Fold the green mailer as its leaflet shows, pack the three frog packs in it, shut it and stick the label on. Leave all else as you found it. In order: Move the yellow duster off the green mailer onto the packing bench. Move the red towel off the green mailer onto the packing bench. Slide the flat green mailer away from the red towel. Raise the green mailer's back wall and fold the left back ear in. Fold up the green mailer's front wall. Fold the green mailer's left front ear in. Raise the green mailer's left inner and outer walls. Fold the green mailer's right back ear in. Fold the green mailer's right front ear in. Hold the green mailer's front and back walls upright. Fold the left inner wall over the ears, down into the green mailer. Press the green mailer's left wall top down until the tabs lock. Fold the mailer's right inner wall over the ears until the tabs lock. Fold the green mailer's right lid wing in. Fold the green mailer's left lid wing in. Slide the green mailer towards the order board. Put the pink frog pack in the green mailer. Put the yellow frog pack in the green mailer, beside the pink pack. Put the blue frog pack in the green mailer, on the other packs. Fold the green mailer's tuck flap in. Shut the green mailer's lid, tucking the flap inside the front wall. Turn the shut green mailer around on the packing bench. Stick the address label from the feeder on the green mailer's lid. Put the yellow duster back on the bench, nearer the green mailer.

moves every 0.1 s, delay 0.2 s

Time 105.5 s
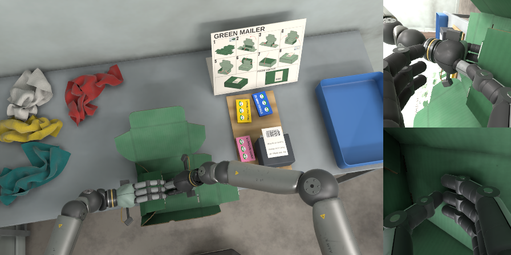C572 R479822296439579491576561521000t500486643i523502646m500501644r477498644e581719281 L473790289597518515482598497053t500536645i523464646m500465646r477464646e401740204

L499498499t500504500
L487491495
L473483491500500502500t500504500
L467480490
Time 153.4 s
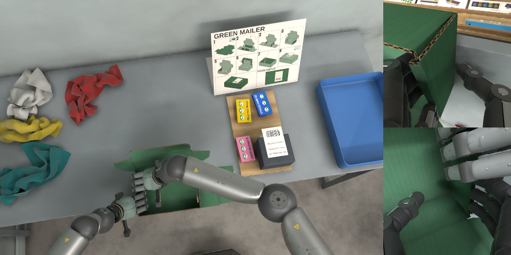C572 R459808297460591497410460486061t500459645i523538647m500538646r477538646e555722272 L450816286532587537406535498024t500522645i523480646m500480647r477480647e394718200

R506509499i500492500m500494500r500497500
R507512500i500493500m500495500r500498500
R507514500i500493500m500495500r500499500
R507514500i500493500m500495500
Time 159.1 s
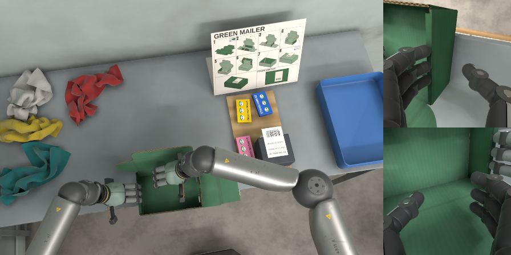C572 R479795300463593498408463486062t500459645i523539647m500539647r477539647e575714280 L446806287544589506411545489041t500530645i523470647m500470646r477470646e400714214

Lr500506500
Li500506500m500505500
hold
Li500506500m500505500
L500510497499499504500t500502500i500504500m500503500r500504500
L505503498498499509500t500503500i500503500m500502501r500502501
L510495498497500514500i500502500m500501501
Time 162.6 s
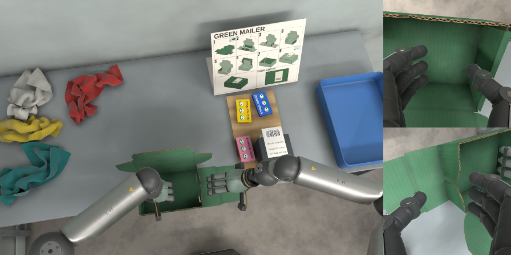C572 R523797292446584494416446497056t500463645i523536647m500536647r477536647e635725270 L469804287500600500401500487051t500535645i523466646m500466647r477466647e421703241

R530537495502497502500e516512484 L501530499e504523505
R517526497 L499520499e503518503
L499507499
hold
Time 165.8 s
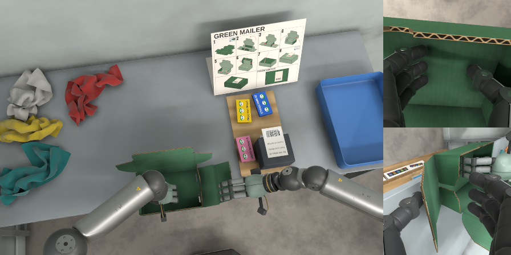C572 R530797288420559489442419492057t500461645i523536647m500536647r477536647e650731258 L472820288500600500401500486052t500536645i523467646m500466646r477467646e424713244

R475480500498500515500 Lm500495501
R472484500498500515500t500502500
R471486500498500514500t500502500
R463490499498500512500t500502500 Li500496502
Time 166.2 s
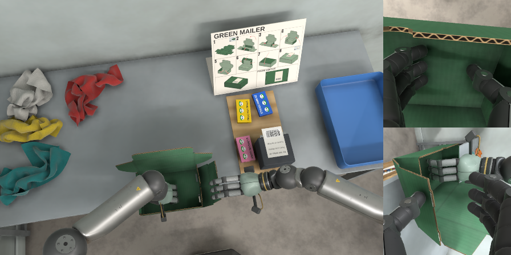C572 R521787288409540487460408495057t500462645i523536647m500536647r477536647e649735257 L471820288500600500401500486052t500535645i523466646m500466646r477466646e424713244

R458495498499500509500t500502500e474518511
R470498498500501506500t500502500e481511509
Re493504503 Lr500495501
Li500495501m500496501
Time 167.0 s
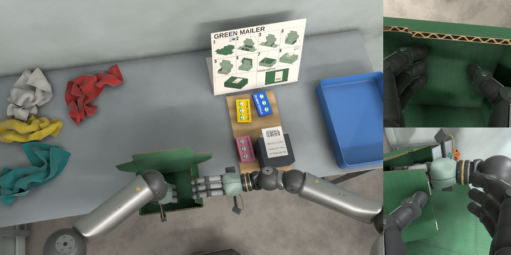C572 R505783288404526487475403496054t500464645i523536647m500536647r477536647e639743261 L471820288500600500401500486052t500535645i523466647m500466647r477466647e424713244

R531506505501500488500
R529514505502500486500t500498500 Lt500501500
R528522505502500485500
R527526505502500484500
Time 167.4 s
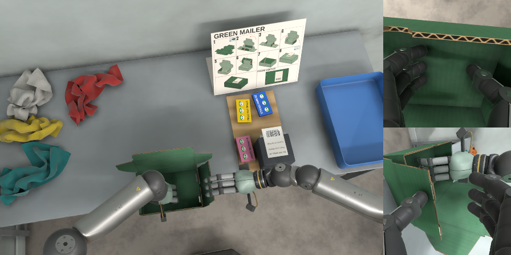C572 R519786290410542488459409495055t500464645i523536647m500536647r477536647e646736259 L471820288500600500401500486052t500535645i523466647m500465647r477466647e424713244

R527524505502499485500t500498500i500501500m500501500r500502500
R528508508501499490500t500497500i500503500m500503500r500503500 Lm500497501
R526493509500500496500t500497500
R516490507
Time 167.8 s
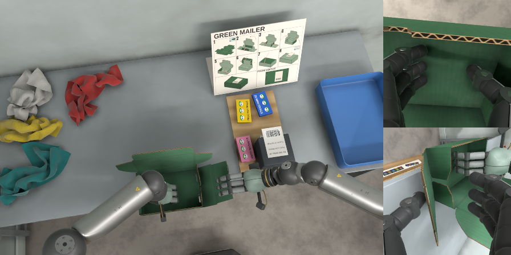C572 R529795292420559489442419492056t500462645i523536647m500536647r477536647e648731259 L471820288500600501401500486052t500535645i523466647m500465647r477466647e424713244

R506496502 Li500494501r500496501
hold
hold
hold
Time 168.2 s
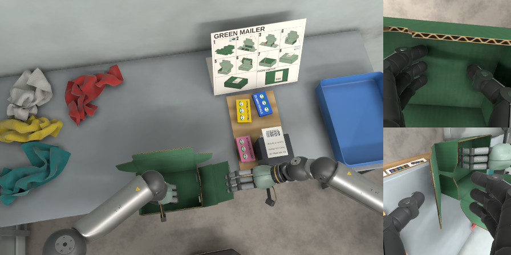C572 R537793295422562489439421492061t500460645i523539647m500539647r477538647e651728257 L471820288501600501401501486052t500535645i523466646m500466647r477466647e423713244

Lt500501501
R499500500
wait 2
R516515496e508498493
R533529491500500499500 Lm500497502
R542534489
R539531489500500499500 Li500493502r500497502
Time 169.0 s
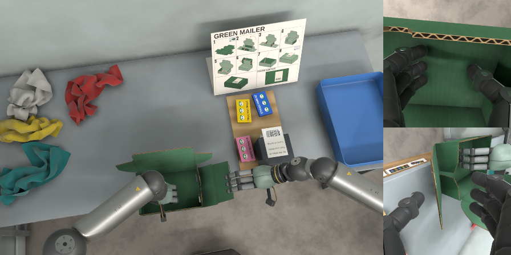C572 R539796294422562489439421492061t500460645i523539647m500539647r477538647e653728256 L471820288500600501401500486052t500535645i523466646m500466647r477466647e424713244

R524520493 Lm500497501r500497501
R505508497 Li500494501r500497501
R489510499500499503500 Li500494501
R479518498499500506500
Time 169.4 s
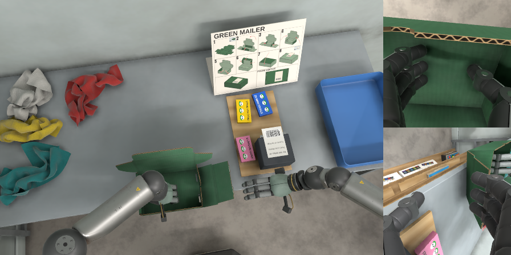C572 R555808290423562489438422492061t500460645i523539647m500539647r477538647e659729249 L472820288500600501401501486052t500536645i523466647m500467647r477466647e423714244

R475521497499500507500 Lm500496501
R476520497499500507500
R485512497500500505500 Li500495501
R494502498
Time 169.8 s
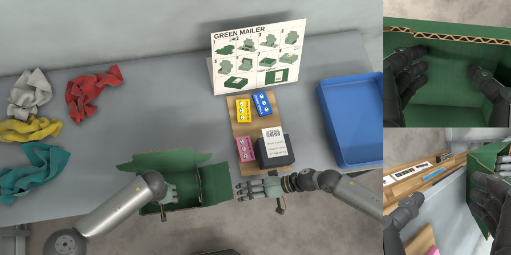C572 R548814289418557488444418492061t500460645i523539647m500539647r477538647e655735251 L472820288501600501401501486052t500536645i523465647m500466647r477466647e424714244

R491490499 Lm500496500
R483482498
R479478498 Lr500498500
R479477498 Lt500499500
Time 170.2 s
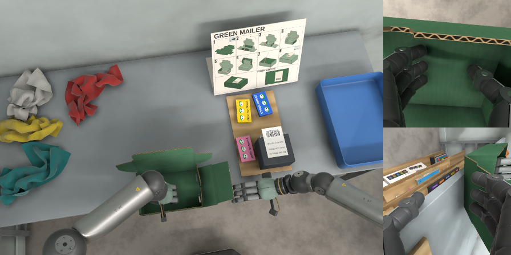C572 R543816288416553488448415492061t500460645i523539647m500539647r477538647e653738252 L472820288500600501401501486052t500536645i523465647m500467647r477466647e424714244

R476481499499500502500
R474486501499500504500e488502510
R473488503499500504500
R472489503500500504500 Li500496500m500499500
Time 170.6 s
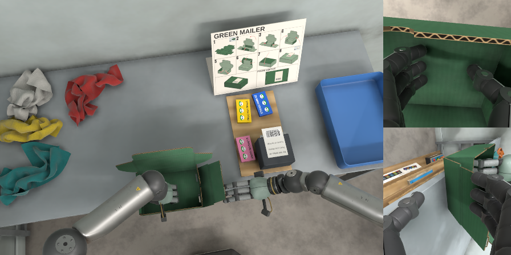C572 R535808287416553488448415492061t500460645i523539647m500539647r477538647e651737254 L472820288500600500401500486054t500536645i523465647m500464647r477465647e424714244

R471492505
R471496508 Li500496501m500500501
R470497510
R472498508
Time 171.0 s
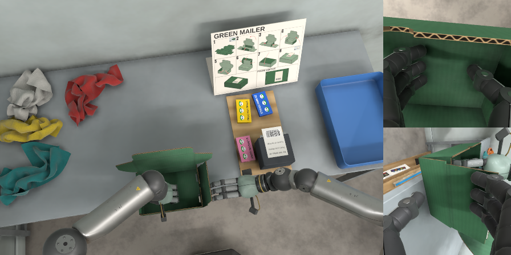C572 R522802289413547487453412493061t500460645i523539647m500539647r477538647e644739259 L472820288500600501401500486054t500536645i523465646m500464646r477465646e424713244

R482499505
Rr500501500 Li500497501m500501501r500499501
hold
hold
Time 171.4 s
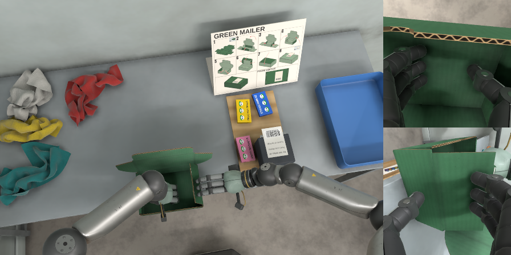C572 R511801292413547487453412493061t500460645i523539647m500539647r477538647e636741264 L472820288500600500401500486054t500536645i523465646m500464646r477465646e424713244

Lt500498501m500501501
R498500499t500501500
R494502499500500495500i500499500m500499500r500499500 Lm500502501
R489504498501500489500t500502500i500498500m500498500r500498500
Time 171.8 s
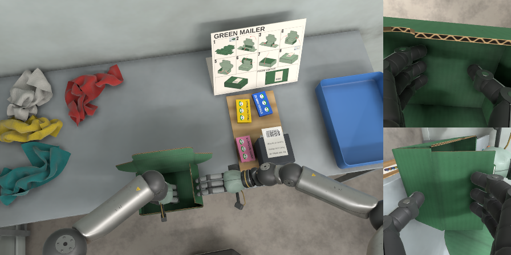C572 R511801292413547487453412493061t500460645i523539647m500539647r477539647e636742264 L472820288500600501401500486054t500536645i523466647m500465647r477466647e424713244

R486505498502500486500t500503500i500498500m500499500 Lt500497500
R487505497502500485500t500506500i500496500m500497500r500496500
R490505498502500485500t500511498i500494499m500494499r500494499e477484517
R493506498502500484500t500509499m500495500
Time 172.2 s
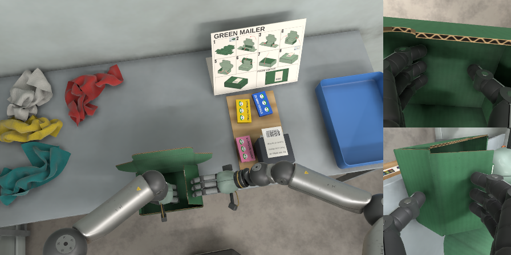C572 R508803292419558488443418492059t500461645i523538647m500538647r477538647e631739268 L472820288500600501401500486054t500537645i523466647m500465647r477466647e424713244

R495506499502500484500t500497500i500499500m500499500r500499500 Li500497501m500503500
R494505499502500484500t500494501r500501501 Lt500496500
R494506499502500484500t500493501i500501501
R494506499502500484500t500499501i500499501m500499501r500499501
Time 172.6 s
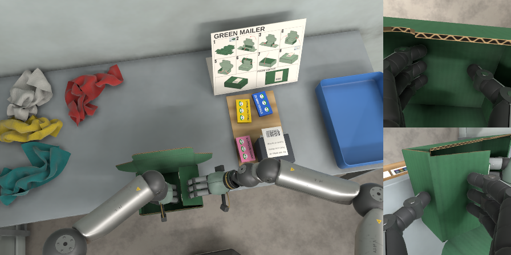C572 R505806292436576491425435489050t500467644i523534646m500535646r477534646e621733274 L472820288500600501401500486054t500536645i523466647m500465647r477466647e424713244

R495507499502500483500t500503500i500499500m500499500r500499500
R496509499502500482500t500509499i500496500m500496500r500496500 Lm500504500
R497509499502500482500t500511498i500495499m500495499r500495499
R498509499502500482500t500504499i500498500m500498500r500498500 Lr500499500
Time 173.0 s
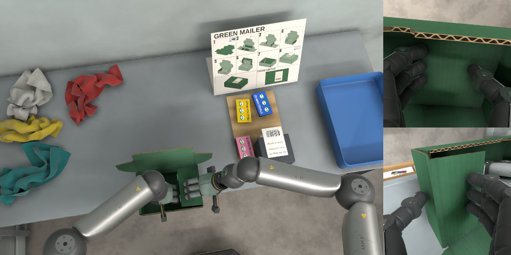C572 R504809291456589493411455487052t500465645i523534647m500534647r477534647e608727279 L472820288500600501401500486054t500536645i523466647m500465647r477466647e424713244

R499509499502500483500t500504500i500496500m500496500r500496500 Li500498501
R499509499502500485500t500503500r500496500 Lt500496499
R500509499502500486500i500497500m500497500 Lm500505500
R501508499503500487500t500504500i500497500m500497500r500497500 Lt500495499
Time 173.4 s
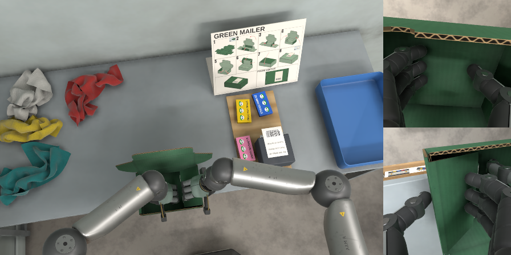C572 R504812291479598497403479486042t500471644i523530646m500530646r477531646e590722281 L472820288500600501401500486054t500536645i523465647m500465647r477466647e424713244

R503507499505501492500t500504500r500497500 Lt500495500
R504505499506501497500i500497500m500497500
R506504499507500499500t500504500i500497500m500497500r500497500e500496501 Lm500506500
R506504500508500499500i500497500m500497500e502496501 Lt500495500
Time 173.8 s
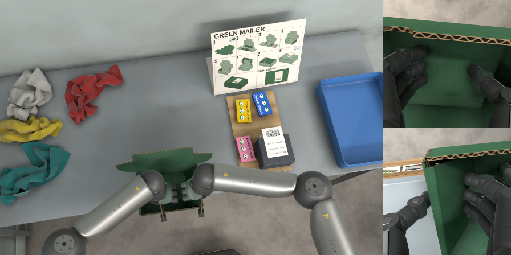C572 R504815291493600502401494486037t500474644i523528646m500528646r477528646e578720280 L472820288501600500401501486054t500536644i523465647m500465647r477466647e424713244

R505504500508500500500t500503500i500496500m500497500r500497500
R505503500508500500500t500503500m500496500r500497500 Li500499501
R504503500507500500500i500496500r500497500 Lm500507499
R502503499507500501500t500503499i500495499m500496499r500497499
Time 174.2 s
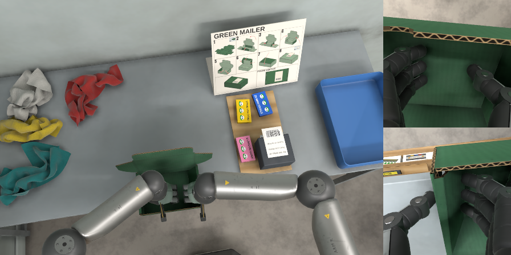C572 R506816291494599513401496485031t500477644i523526646m500526646r477525646e579719280 L472820288501600500401501486054t500536645i523465647m500465647r477466647e424714244

R501503499507500501500t500504499i500495499m500495499r500496499
R502503499507500502500t500505498i500494499r500496499 Lm500499500
R503502500505498506500t500505499 Lm500496501r500501501
R504501500502496511500t500505498i500494499m500495499r500496499 Lt500495501i500501501m500495501
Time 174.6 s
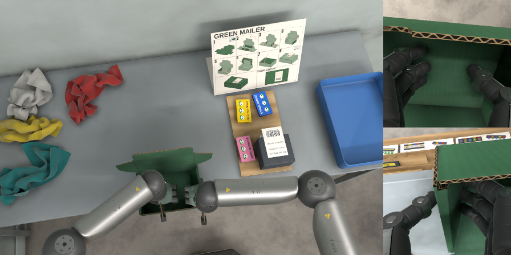C572 R507817291492597524401496485024t500481643i523524646m500523646r477522646e579719280 L471820288501600500401501486047t500535645i523465647m500471646r477465646e424714244

R505500501501495514500t500505499i500493499m500495499
R505499501501495515500t500505499i500492499m500494499r500496500 Lr500502500
R504498501501495516500t500505498i500491498m500493498r500496499 Lt500496500i500502500m500498500
R503497501501495515500t500506498i500489497m500492498r500494499 Lr500502500
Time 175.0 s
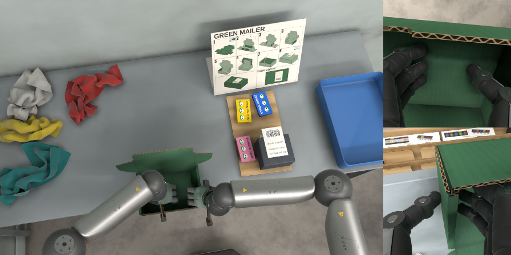C572 R507817291475593527404481480019t500484642i523523646m500521646r477520645e591721281 L471820288500600500401500486050t500535645i523464647m500467647r477465647e424714244

R503497501501497510500t500507498m500492498 Lm500498500
Rt500508497i500489497m500492498 Li500503500r500503500
Rt500509497i500488497m500491498r500494498 Lt500496500m500497500
R501498501500499500500t500510496m500490497r500493497
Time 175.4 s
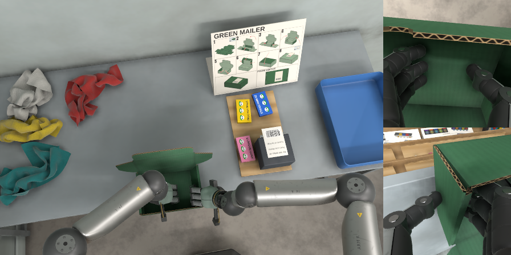C572 R508816291459588526410465475018t500485643i523522647m500520646r477518646e607726280 L472820288500600500401500486051t500535645i523465646m500467646r477465646e424714244

Rt500511496i500487496r500492498 Li500503501
Rt500512496m500490497 Li500504501m500498501
Rt500512495i500486495 Lm500499501r500504501
Rt500513494m500489496r500492497
R501498501 Lt500496500
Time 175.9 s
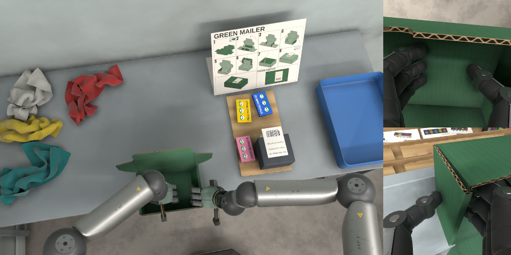C572 R508816291459587526410465474017t500486643i523522647m500520647r477518646e607726279 L472820288500600500401500486053t500535645i523465647m500465646r477465646e424714244

R501497501t500514494i500485495m500488496r500491497 Li500504500r500504500
R501495501t500515493i500484494r500490496 Lt500496500m500499500
hold
Rt500517492i500484494m500487495r500490496 Li500505500
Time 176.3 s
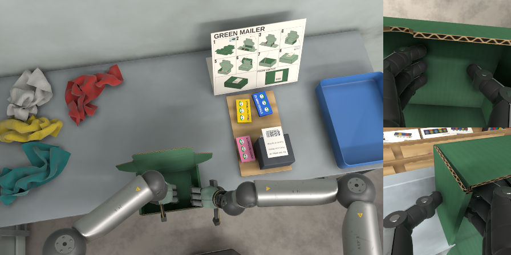C572 R508816291459587526410465475016t500486643i523522647m500520647r477518646e607726279 L472820288500600501401501486052t500536645i523465647m500466647r477465647e424714244

Lm500499500
hold
Rt500519491i500483494m500486495r500489496
hold
Rt500520490i500482493m500485494r500488495
hold
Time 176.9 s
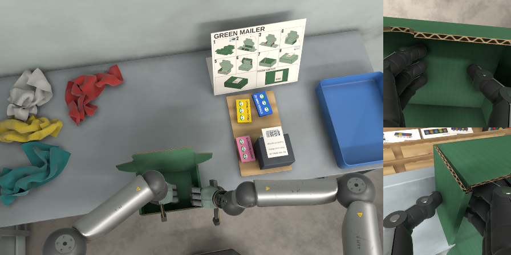C572 R508816291459588526410465475016t500486643i523521647m500519647r477517646e607725279 L472820288500600501401500486053t500536645i523465647m500466647r477466647e424714244

R501495501t500521489i500481493m500484494r500487495 Li500505500m500500501
R501494501 Lt500495499
R501492501
Rt500523488i500481493m500484494r500486495
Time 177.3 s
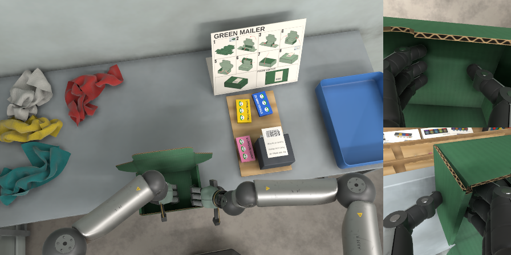C572 R508816291459588526410465475015t500486643i523521647m500519646r477517646e607725279 L472820288500600501401500486053t500536645i523465647m500466647r477466647e424714244

Li500505500
Rt500523488
Ri500489496r500488496 Lm500499500
Rm500489496
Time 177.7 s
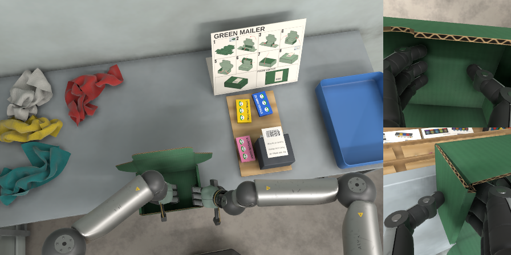C572 R508816291460588526410466475005t500490642i523512645m500512645r477512645e608725279 L472820288501600501401501486052t500536645i523466647m500466647r477466647e423714244

Rt500522488r500488495
Ri500489495r500488495 Lr500502500
Lt500496501
Rt500520489m500490496r500489495 Lm500498501r500501500
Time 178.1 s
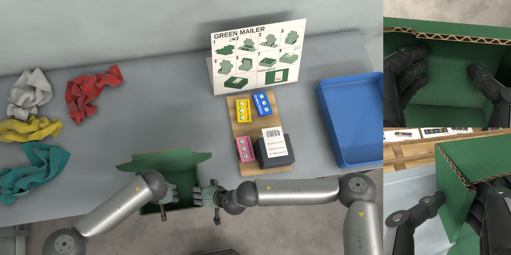C572 R508815291459588526410465474005t500490642i523511645m500512645r477512646e608725279 L472820288501600501401501486051t500536644i523467646m500467646r477467646e423714243

R499501499t500517492i500492497m500492497r500491496 Li500503501
R499505499t500514494i500493498m500494498r500492497e498502499 Lm500497501
R499504499t500512495i500495498m500495498r500494497e499499500 Lr500499500
Rt500511496m500496499r500494498 Li500503500
Rt500510496i500496498r500495498 Lt500497500r500498500
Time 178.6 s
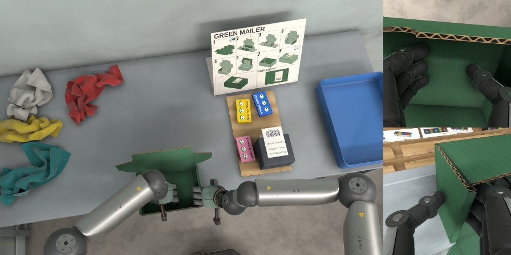C572 R508816292459587526410465474005t500489643i523512645m500512645r477512646e608725279 L472820288500600500401500486051t500535645i523466647m500466647r477468646e424714244

Rt500509497m500496499
Ri500496499m500496499
Rt500508497
Ri500497499m500497499r500495498 L499509496t500499500i500502501m500496501r500498501
